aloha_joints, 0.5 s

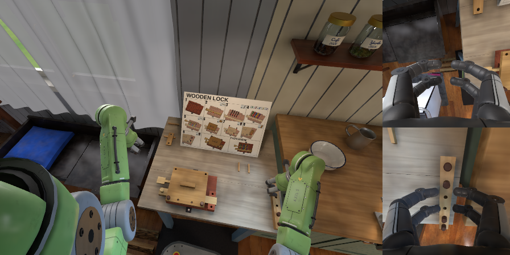R joints 14 -13 42 72 136 126 -157, 452 -288 874, 0 0 -100, 15 -99 0, 24, tips 19 -20 130, 18 20 131, -18 19 130, -18 -20 130. L joints 26 -26 72 65 44 -126 101, 454 380 982, 16 8 -98, -11 -99 -9, 15, tips 18 15 131, 18 -16 130, -18 -16 131, -18 16 131. Torso joints 810. Base. Camera 106 19 1651, 61 15 -78, 24 -97 0
[0.458, -0.455, 1.258, 1.132, 0.774, -2.191, 1.764, 0.12, 0.018, 0.015, 0.131, 0.018, -0.016, 0.130, -0.018, -0.016, 0.131, -0.018, 0.016, 0.131, 0.239, -0.229, 0.735, 1.256, 2.365, 2.196, -2.736, 0.19, 0.019, -0.020, 0.130, 0.018, 0.020, 0.131, -0.018, 0.019, 0.130, -0.018, -0.020, 0.130, 0.810, 0.000, 0.000, 0.000]

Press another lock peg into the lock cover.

[0.457, -0.454, 1.258, 1.132, 0.774, -2.191, 1.764, 0.12, 0.018, 0.015, 0.131, 0.018, -0.016, 0.130, -0.018, -0.016, 0.131, -0.018, 0.016, 0.131, 0.240, -0.208, 0.700, 1.243, 2.398, 2.151, -2.709, 0.19, 0.018, -0.020, 0.131, 0.018, 0.020, 0.131, -0.018, 0.020, 0.130, -0.018, -0.020, 0.130, 0.810, 0.000, 0.000, 0.000]
